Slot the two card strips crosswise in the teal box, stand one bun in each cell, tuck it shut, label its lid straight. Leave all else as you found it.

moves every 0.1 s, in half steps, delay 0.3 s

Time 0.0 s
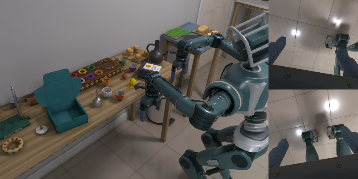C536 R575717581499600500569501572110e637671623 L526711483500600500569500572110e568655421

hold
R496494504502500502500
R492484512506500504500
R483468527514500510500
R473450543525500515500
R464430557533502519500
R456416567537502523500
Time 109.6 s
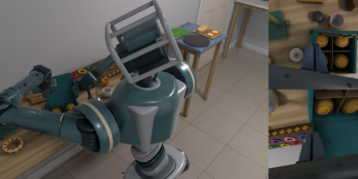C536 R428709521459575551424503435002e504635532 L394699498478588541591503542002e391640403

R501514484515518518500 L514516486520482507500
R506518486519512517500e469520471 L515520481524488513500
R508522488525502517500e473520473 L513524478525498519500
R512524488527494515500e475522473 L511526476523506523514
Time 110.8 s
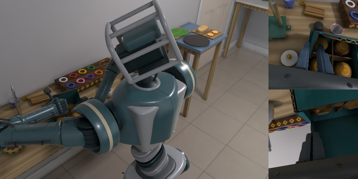C536 R430717514448538577418503443002e489647518 L402708488457559568586503551016e390654388

L489466464478526505500
L479464465472534505500
L467462477468540505500
L462460491466544505500
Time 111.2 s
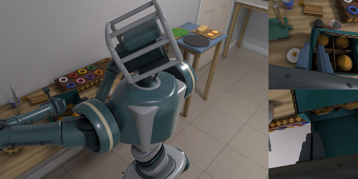C536 R430717514448538577418503443002e489647518 L401702482464564568591510539016e391646380

L464462511466544507500
L471464525466544507500
L485466540466546505500e496452566
L500468548466546505500e499454582
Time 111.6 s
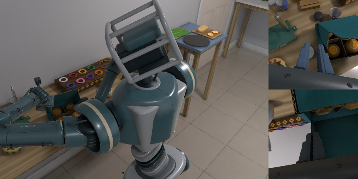C536 R430717514448538577418503443002e489647518 L394694480480577561598520507016e392635375

L518474551466544507500
L532482553468544507500
L544488551468544507500
L550494546466544507530
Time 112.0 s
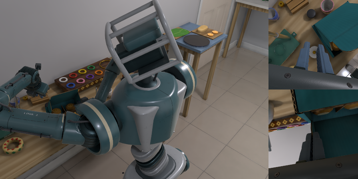C536 R430717514448538577418503443002e489647518 L393687489492589545592523470016e392626392

L555498542468544507500
L557504536468544505500e531488593
L553506528472540505500
L545508523476532507500
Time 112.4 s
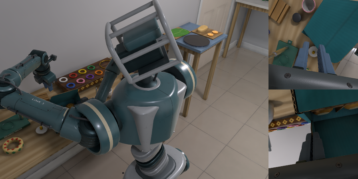C536 R430717514448538577418503443002e489647518 L403686499498597524575517437028e397623413

L533508515484522505500
L520506509490514502500
L508502504
L502500500498502500500
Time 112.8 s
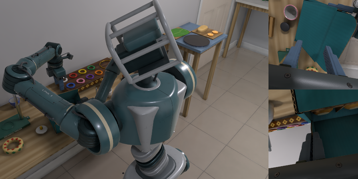C536 R430717514448538577418503443002e489647518 L413687504497600507557507418046e403622427

L500500500
hold
hold
hold
L500504496
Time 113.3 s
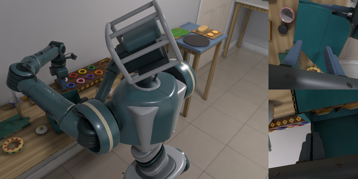C536 R430717514448538577418503443002e489647518 L414687504497600504554505416046e404622429

L502506492500502500500
L508512486
L511518480502502500500
L511528476
L511534478
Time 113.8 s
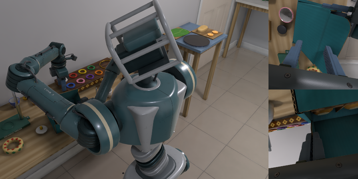C536 R430717514448538577418503443002e489647518 L414689503497600505553505416046e403622428

L507542484e496506496
L504548492e498512504
L496548502
L490548508
